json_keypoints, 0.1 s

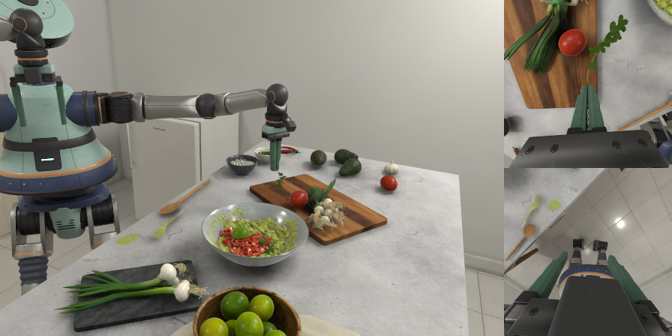R 345 43 311, 0 0 -100, 0 -100 0, 80. L 360 677 127, 2 2 -100, 25 -97 -1, 1. Camera 1399 223 575, -87 32 -37, 33 94 3
{"right": {"points": [345.2, 42.9, 431.5, 345.3, 93.0, 311.5, 345.2, -7.0, 311.4]}, "left": {"points": [357.3, 675.2, 247.4, 362.1, 667.0, 127.3, 356.9, 687.6, 127.6]}}

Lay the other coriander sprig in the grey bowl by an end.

{"right": {"points": [345.0, 42.9, 431.5, 345.1, 93.0, 311.6, 345.1, -7.0, 311.4]}, "left": {"points": [382.1, 649.8, 247.2, 391.1, 643.6, 127.3, 383.2, 662.0, 127.4]}}
